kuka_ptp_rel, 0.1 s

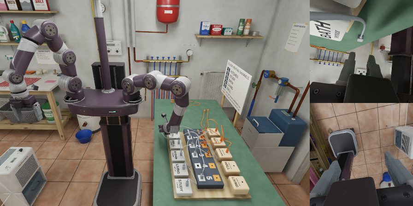R joints 31 -2 14 128 0 40 -31, 286 -323 318, 0 0 -100, 0 -100 0, 94. L joints 59 69 8 115 -50 46 11, 34 384 73, -78 -24 -58, 28 -96 1, 27. Torso joints 896. Base. Camera 1032 324 823, -88 0 -48, 0 100 1

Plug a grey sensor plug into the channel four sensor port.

R: PTP_REL {A1 -0.05, A2 0.05, A3 -0.01, A4 -0.03, A5 -0.01, A6 0.00, A7 0.06}
L: PTP_REL {A1 0.09, A2 0.37, A3 0.10, A4 -0.41, A5 -0.13, A6 0.00, A7 0.06}
